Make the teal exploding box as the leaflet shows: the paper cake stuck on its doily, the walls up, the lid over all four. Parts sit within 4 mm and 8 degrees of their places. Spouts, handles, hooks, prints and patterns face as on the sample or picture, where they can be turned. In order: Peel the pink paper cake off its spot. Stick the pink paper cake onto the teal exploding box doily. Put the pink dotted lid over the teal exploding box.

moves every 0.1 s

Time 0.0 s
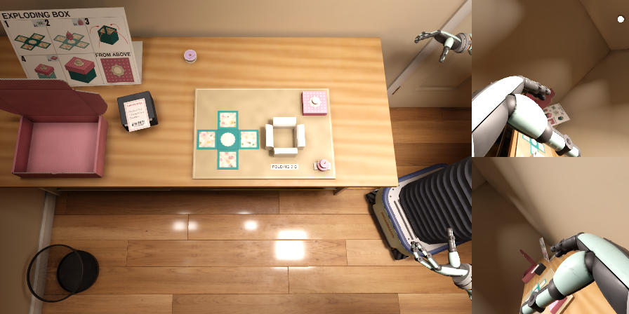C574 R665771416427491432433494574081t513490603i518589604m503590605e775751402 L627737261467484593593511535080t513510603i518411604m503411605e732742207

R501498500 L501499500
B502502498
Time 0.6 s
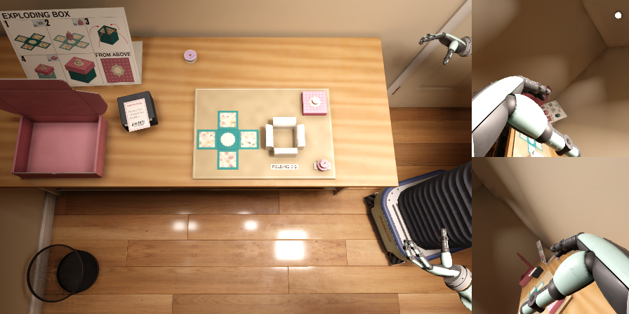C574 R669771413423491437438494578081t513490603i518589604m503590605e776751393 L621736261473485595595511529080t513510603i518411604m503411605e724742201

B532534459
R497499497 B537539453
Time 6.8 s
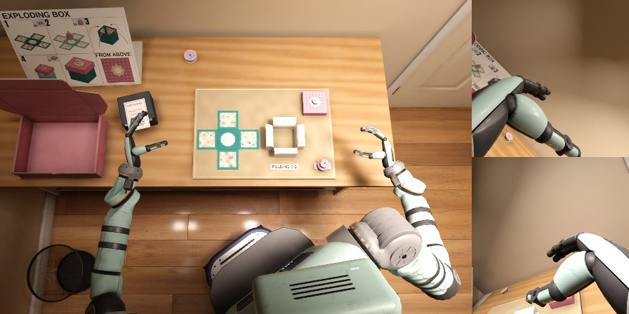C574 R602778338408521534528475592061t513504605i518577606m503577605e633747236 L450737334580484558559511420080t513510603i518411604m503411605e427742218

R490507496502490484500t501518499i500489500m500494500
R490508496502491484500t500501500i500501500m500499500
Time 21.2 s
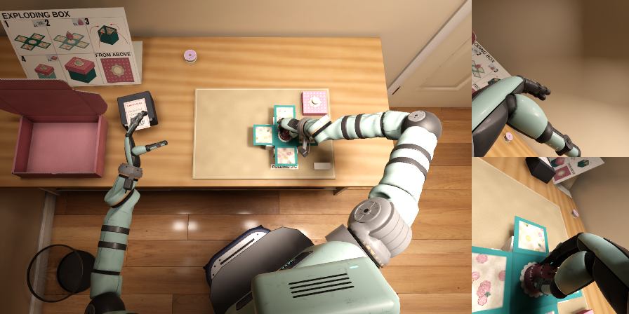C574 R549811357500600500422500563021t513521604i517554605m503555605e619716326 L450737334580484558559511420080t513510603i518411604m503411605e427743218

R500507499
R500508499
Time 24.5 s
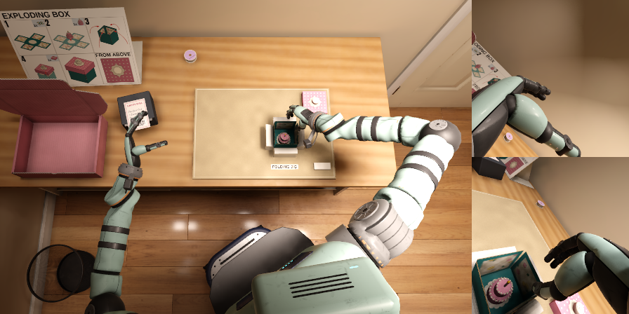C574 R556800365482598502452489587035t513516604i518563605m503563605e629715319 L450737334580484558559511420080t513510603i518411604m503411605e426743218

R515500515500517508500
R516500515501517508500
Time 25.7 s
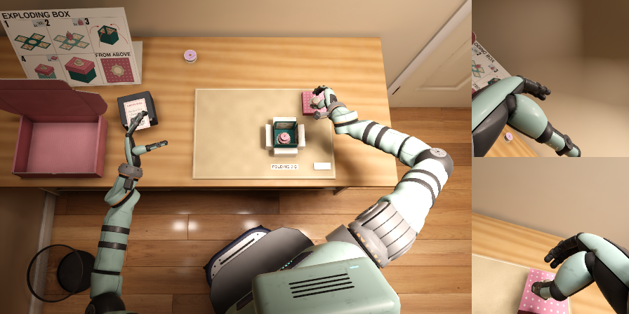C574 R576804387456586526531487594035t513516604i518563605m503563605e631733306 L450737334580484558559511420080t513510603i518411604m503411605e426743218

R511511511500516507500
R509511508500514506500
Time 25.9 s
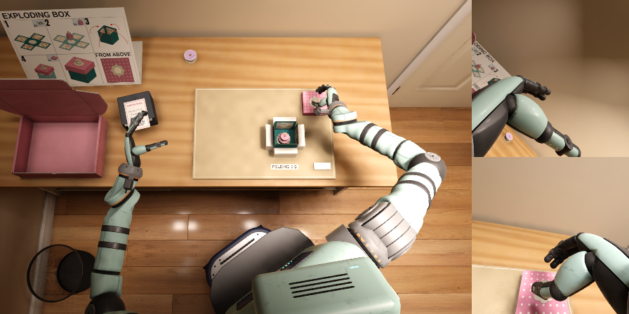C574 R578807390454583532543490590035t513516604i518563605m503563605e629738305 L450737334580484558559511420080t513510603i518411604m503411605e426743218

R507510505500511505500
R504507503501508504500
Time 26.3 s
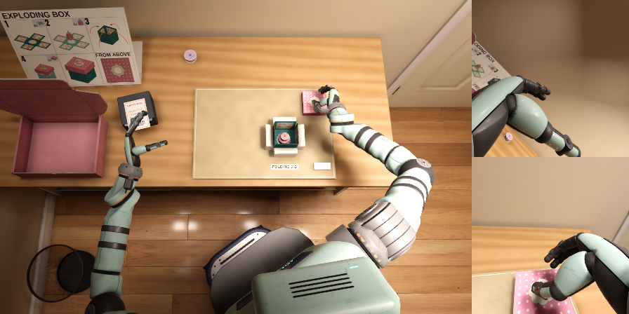C574 R580811393454580538556493583035t513516604i518563605m503563605e625744303 L450737334580484558559511420080t513510603i518411604m503411605e426743218

hold
hold
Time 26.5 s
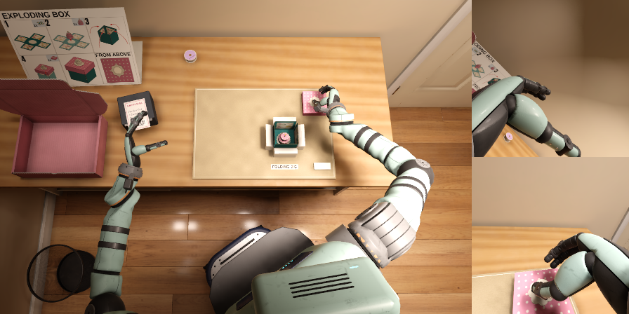C574 R581811393454580538556493583035t513516604i518563605m503563605e625744303 L450737334580484558559511420080t513510603i518411604m503411605e426743218

R500505499t500499500i500501500m501501500
R500511498
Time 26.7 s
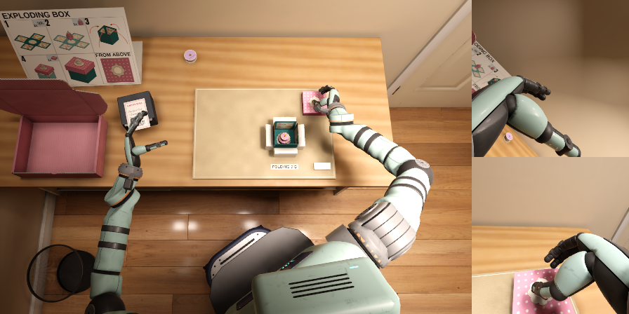C574 R581812393454580538556493583035t513516604i518563605m503563605e624745303 L450737334580484558559511420080t513510603i518411604m503411605e426743218

R499513498
R500513499
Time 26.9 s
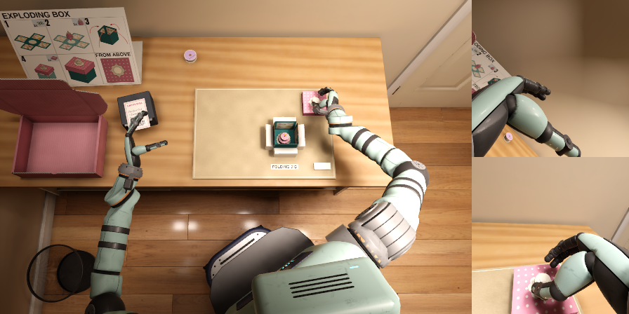C574 R581815393454580538556493583036t513515604i518563605m504564605e622747302 L450737334580484558559511420080t513510603i518411604m503411605e426743218

R500511499
R499508498e494504502
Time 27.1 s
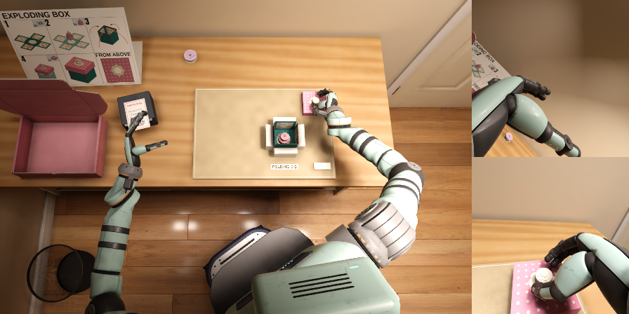C574 R581818393454580538556493583036t513515604i518564605m504564605e620749302 L450737334580484558559511420080t513510603i518411604m503411605e426743218

hold
hold
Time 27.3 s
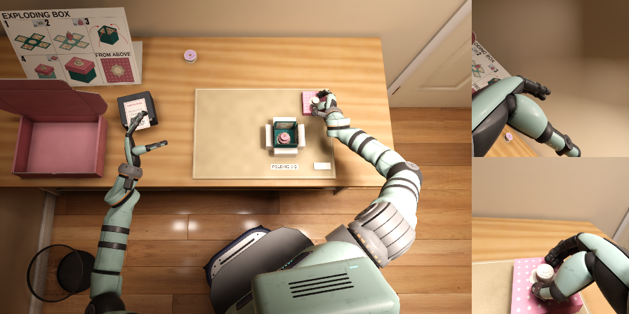C574 R580820392454580538556493583036t513515604i518564605m504564605e620749302 L450737334580484558559511420080t513510603i518411604m503411605e426743218

hold
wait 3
R501498500
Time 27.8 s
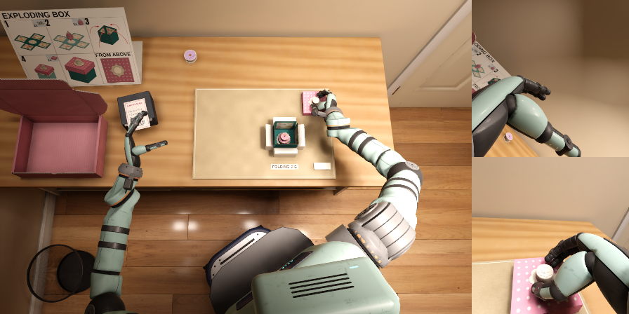C574 R580820392454580538556493583036t513515604i518564605m504564605e620749302 L450737334580484558559511420080t513510603i518411604m503411605e426743218

hold
hold
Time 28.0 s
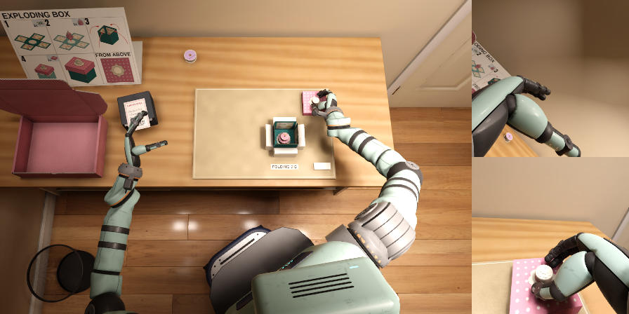C574 R581820393454580538556493583036t513515604i518564605m504564605e620749302 L450737334580484558559511420080t513510603i518411604m503411605e426743218

hold
Rt500505500i500496500m500495500
hold
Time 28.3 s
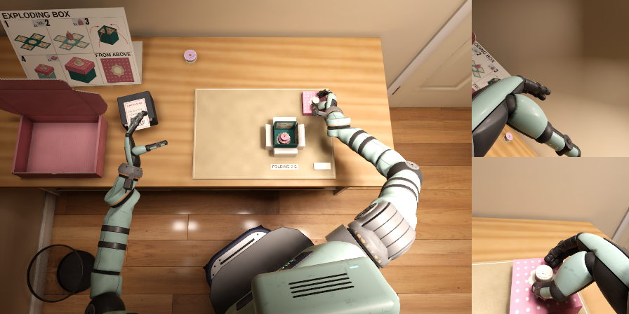C574 R581820393454580538556493583032t513517604i518562605m504562605e620749302 L450737334580484558559511420080t513510603i518411604m503411605e426743218

Ri500496500m500495500
Rt500504500i500496500m500495500
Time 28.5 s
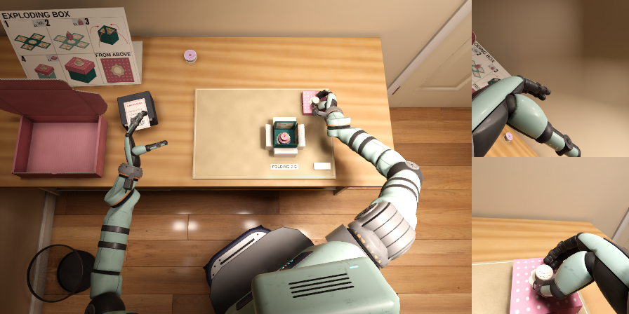C574 R581820393454580538556493583027t513519604i518559605m504559605e620749302 L450737334580484558559511420080t513510603i518411604m503411605e426743218

Ri500496500m500495500
Rt500503500i500496500m500495500
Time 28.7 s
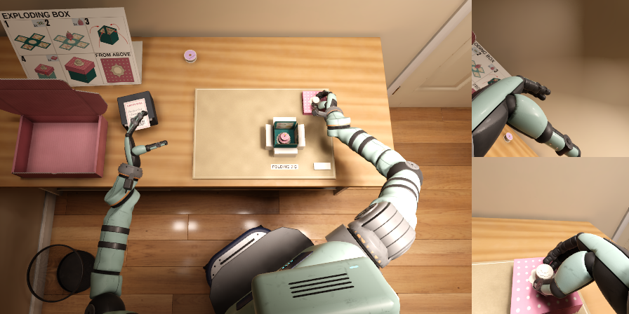C574 R581820393454580538556493583023t513521604i518557605m504556605e620749302 L450737334580484558559511420080t513510603i518411604m503411605e426743218

Rt500503500i500496500m500495500
Rt500499500i500496500m499500500
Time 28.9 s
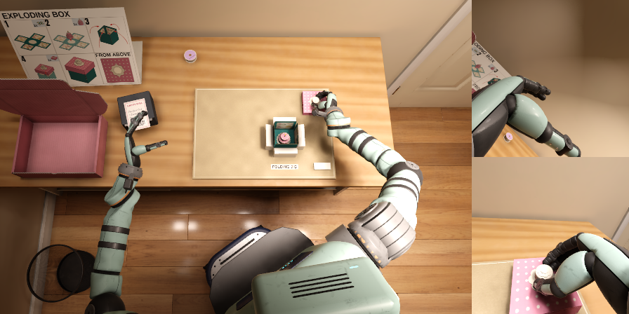C574 R581820393454580538556493583022t513521604i518556605m504555606e620749302 L450737334580484558559511420080t513510603i518411604m503411605e426743218

Rt500502500i500499500m500499499
Rt500508498i500497499m500497498
Rt501514496i500494498m500495498
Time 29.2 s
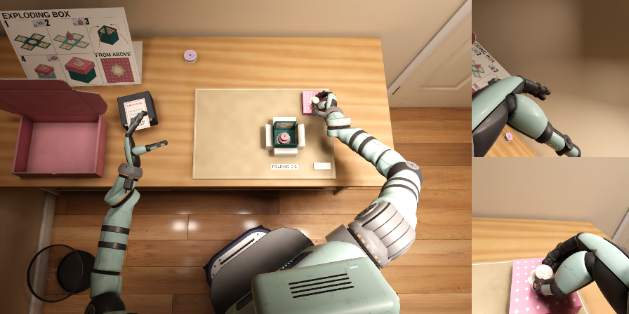C574 R581820393454580538556493583022t513520605i518555605m503554605e620749302 L450737334580484558559511420080t513510603i518411604m503411605e426743218

Rt501512497m500496499
Rm500495499
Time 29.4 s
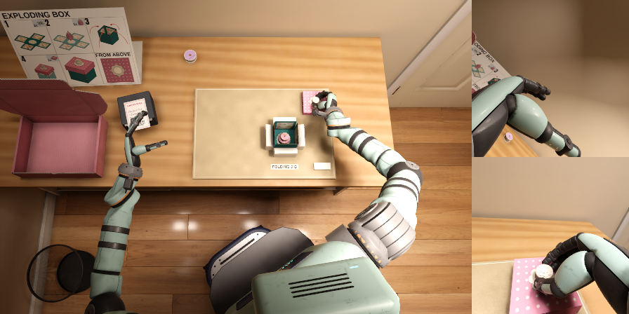C574 R581820393454580538556493583019t513522604i518555605m503554605e620749302 L450737334580484558559511420080t513510603i518411604m503411605e426743218

hold
hold
R500490498
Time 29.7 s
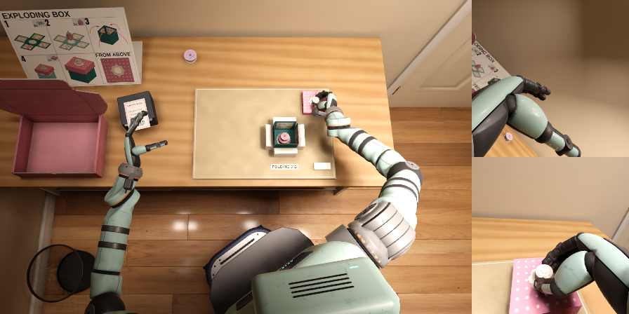C574 R581820393454580538556493583019t513522604i518555605m503554605e620749302 L450737334580484558559511420080t513510603i518411604m503411605e426743218

R500480499
R500469499
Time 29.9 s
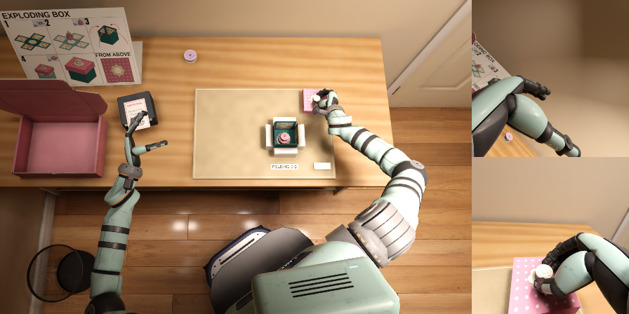C574 R581814393454580538556493583019t513522604i518555605m503554605e623747302 L450737334580484558559511420080t513510603i518411604m503411605e426743218

R499461497
R495459493e519477503
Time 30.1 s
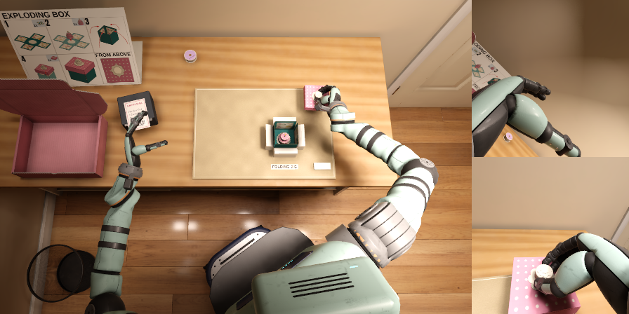C574 R580806392454580538556493583019t513522604i518555605m503554605e627742303 L450737334580484557559511420080t513510603i518411604m503411605e426743218

R490461487499500501500t501513497i499492498e517478502
R483469479498500502500e512487497
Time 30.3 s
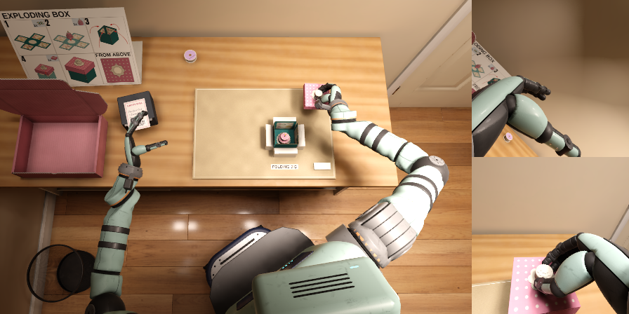C574 R578798389453580537556494582019t513522604i518554605m503554605e631737303 L450737334580484557559511420080t513510603i518411604m503411605e426743218

R477479473498500503500e507497494
R473489469498500503500e502506492
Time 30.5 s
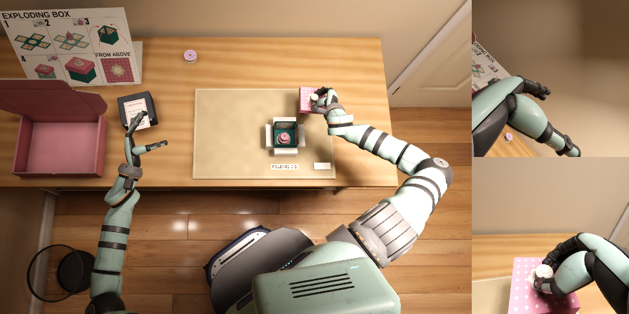C574 R572794382452580536557497582019t513523604i518555605m503554605e633736301 L450737334580484557559511420080t513510603i518411604m503411605e427742218

R472496467497500503500e498512490
R472499466497500503500e496514490
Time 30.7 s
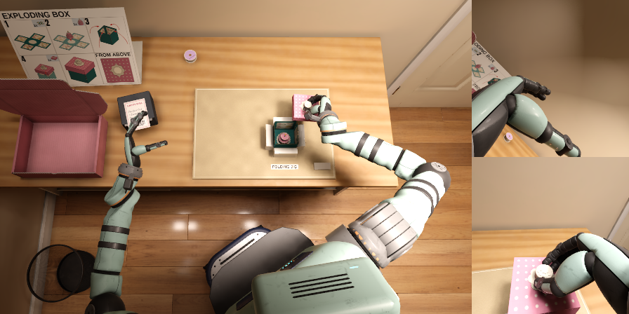C574 R568794377450580535557499582019t513523604i518555605m503554605e633739299 L450737334580484558559511420080t513510603i518411604m503411605e426743218

R472500467498499503500
R475503470498499502500t500509498i500495498m500496498
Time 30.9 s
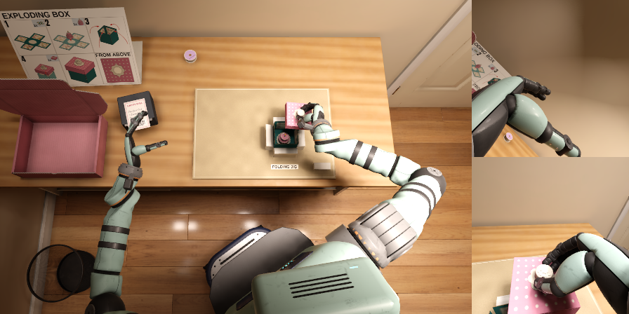C574 R560795368448579533556502583019t513522604i518555605m503554605e631742297 L450737334580484557559511420080t513510603i518411604m503411605e426743218

R479505474498500502500
R485505481498500502500
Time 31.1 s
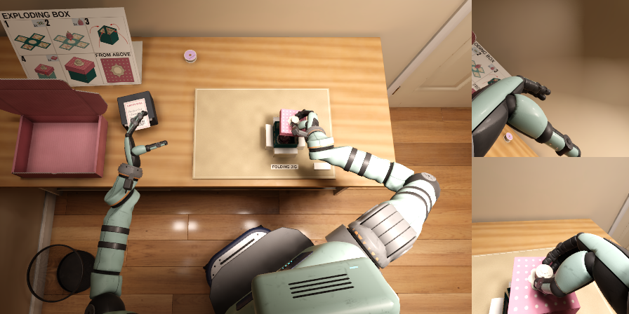C574 R556796363447579532556505582019t513522604i518554605m503553605e629747294 L450737334580484558559511420080t513510603i518411604m503411605e426743218

R490503488
R495501494
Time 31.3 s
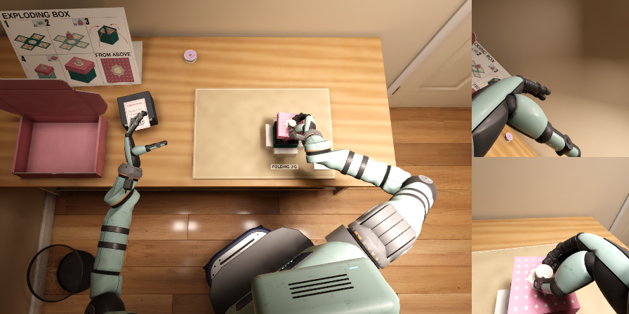C574 R554797361447579531556505582019t513522604i518554605m503553605e628748293 L450737334580484558559511420080t513510603i518411604m503411605e426743218

hold
hold
R500498499500500501500
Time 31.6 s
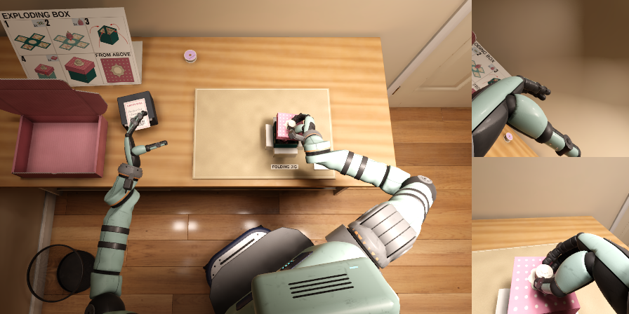C574 R554797361447579531556505583019t513522604i518554605m503553605e628749292 L450737334580484558559511420080t513510603i518411604m503411605e426743218

hold
hold
